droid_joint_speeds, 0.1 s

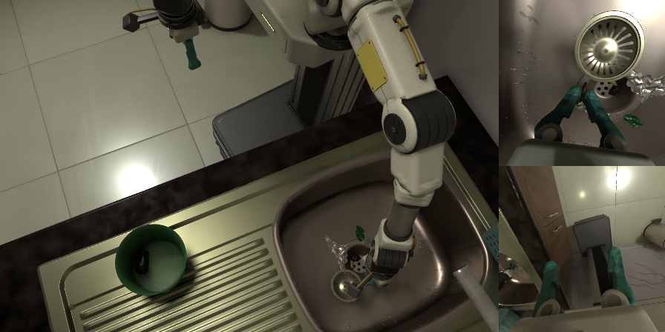R joints -33 19 9 117 -4 45 44, 335 61 1064, 0 0 -100, 0 -100 0, 72. L joints 83 92 8 67 -34 15 -54, 154 618 702, 0 15 -99, -5 -99 -15, 4. Torso joints 762. Camera 494 602 1780, -19 -33 -92, -87 49 1

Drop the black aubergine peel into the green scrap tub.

[0.01, 0.00, 0.00, 0.01, 0.00, -0.01, -0.01, 0.00, -0.17, -0.58, -0.24, 0.86, 0.03, -0.41, 0.29, 0.99, 0.002]
